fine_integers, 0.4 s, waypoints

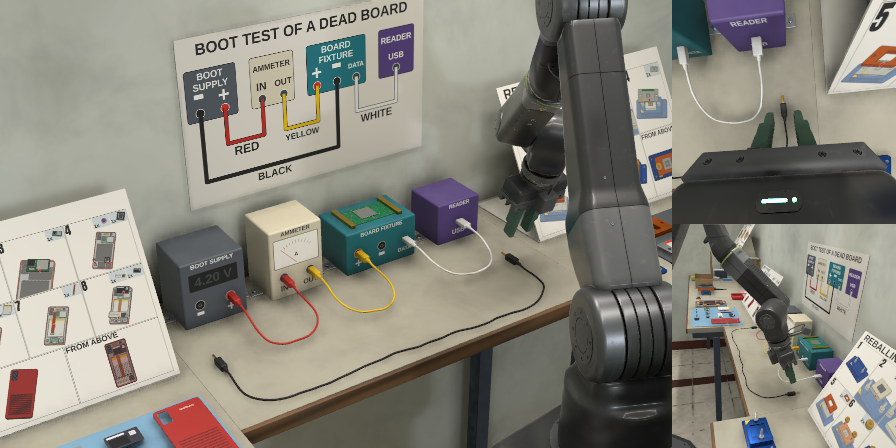R 528 -316 79, 34 -4 -94, -13 -99 0, 28. Camera -571 928 968, 70 -53 -47, -61 -79 -3
52804,-31564,7854,30652,-2057,5461,2773

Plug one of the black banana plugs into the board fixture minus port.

52930,-31465,1648,30643,-2060,5441,2773
